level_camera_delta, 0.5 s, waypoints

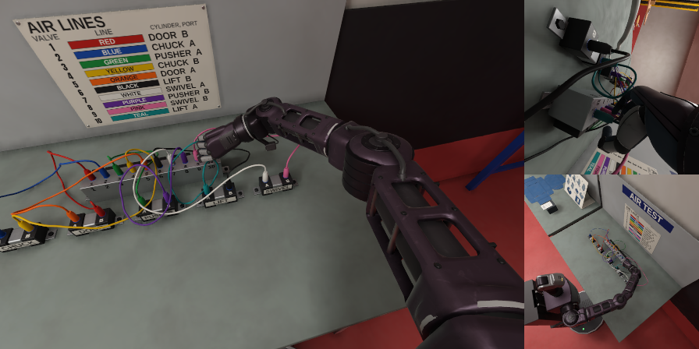R -147 445 460, -68 53 50, -57 4 -82, 14, tips 14 21 91, 14 58 92, 6 37 62, -8 34 55, -17 33 50. Base. Head 0 50. Camera 534, 0 77 64, 100 0 0

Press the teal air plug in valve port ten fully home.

R498501500500500500494t500504500i501495500m500500500l499500499 B500500500 E501500
